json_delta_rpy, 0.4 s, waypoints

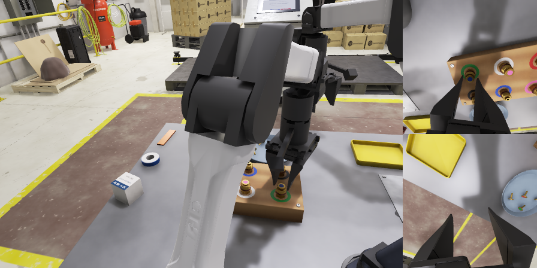R 400 -294 119, -6 -2 -100, -4 100 -2, 75. L 224 0 76, 0 -1 -100, 88 47 -1, 28. Camera -110 317 467, 80 -33 -50, -42 -90 -8

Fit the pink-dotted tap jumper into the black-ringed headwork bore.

{"right": {"position": {"x": 0.0, "y": 0.1, "z": 0.0}}, "left": {"position": {"x": 15.1, "y": 16.2, "z": 32.0}, "rotation": {"roll": -3.9, "pitch": -2.2, "yaw": 4.4}}}
